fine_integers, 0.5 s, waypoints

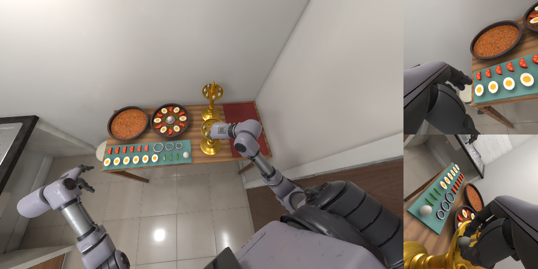R 416 -261 1096, 35 -14 -93, 59 80 10, 4, tips 15 34 124, 22 61 125, 5 45 62, -12 43 56, -28 41 51. L 583 361 1063, -7 -3 -100, -99 11 7, 96, tips 15 12 123, 26 -105 124, 5 -106 125, -16 -106 122, -40 -102 103. Base. Camera 210 -35 1744, 35 -24 -90, -57 -82 0
41611,-26118,109597,8890,26117,-289,399,1461,3408,12426,2169,6095,12525,500,4517,6249,-1180,4314,5582,-2783,4056,5107,58324,36094,106288,20434,-22896,-352,9600,1503,1200,12308,2592,-10544,12443,500,-10620,12530,-1612,-10634,12168,-3972,-10202,10318,0,0,0

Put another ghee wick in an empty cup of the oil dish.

41590,-26108,109294,8935,26062,-312,0,1460,3507,12426,2169,5995,12525,500,4439,6290,-1166,4274,5580,-2753,4021,5105,58334,36095,106297,20434,-22896,-350,9600,1500,1195,12310,2592,-10540,12444,500,-10617,12530,-1612,-10633,12168,-3972,-10201,10319,-6,1,-3
